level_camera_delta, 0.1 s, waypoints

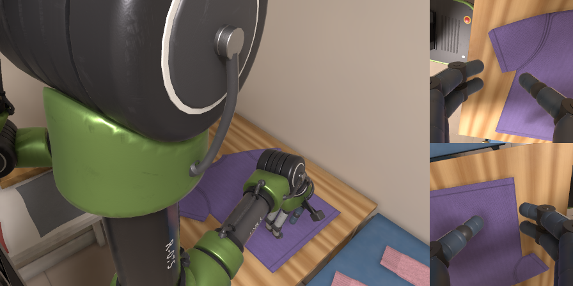R 204 654 502, 0 100 0, -80 0 -60, 40, tips 0 -29 146, 12 28 147, -12 28 147. L -56 656 668, 0 100 0, 65 0 76, 40, tips 0 29 145, 12 -28 147, -12 -28 147. Base. Camera 819, 3 63 78, 100 -5 0

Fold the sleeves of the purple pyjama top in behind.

R500535500500500500499t500500500i500500499m500500499 L499534500500499500499t500500500i500500500m500500500 B500500500
